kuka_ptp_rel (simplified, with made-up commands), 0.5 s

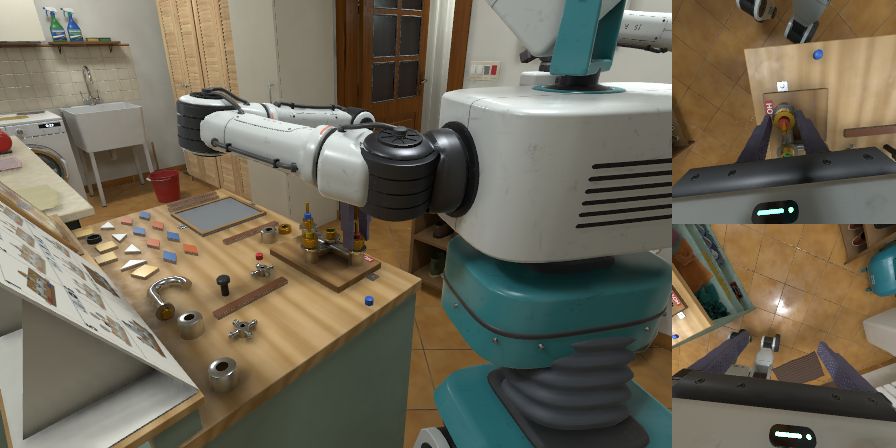R joints 128 50 -102 111 -61 97 -120, 384 -216 260, 0 0 -100, 0 -100 0, 128. L joints 102 53 -104 121 94 -83 -75, 384 208 82, 0 0 -100, -61 79 0, 46. Torso joints 366. Base. Camera -369 389 481, 89 -16 -42, -18 -98 -2

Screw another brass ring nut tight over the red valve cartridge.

R: PTP_REL {A1 -0.32, A2 0.15, A3 -0.21, A4 0.40, A5 -0.36, A6 -0.44, A7 0.10}
L: PTP_REL {A1 0.18, A2 0.05, A3 -0.92, A4 0.14, A5 -0.42, A6 0.89, A7 59.19}
SET_torso({t1 3.7})
